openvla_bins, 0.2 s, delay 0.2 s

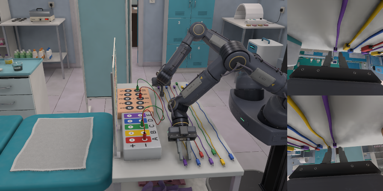R 98 -68 1659, -8 17 98, -100 3 -9, 22. L 162 241 1005, 6 87 -49, 100 -3 8, 22. Base. Camera 672, 1 -90 -43

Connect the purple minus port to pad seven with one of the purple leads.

128 129 128 128 128 128 51 128 128 128 128 128 128 51 128 128 128
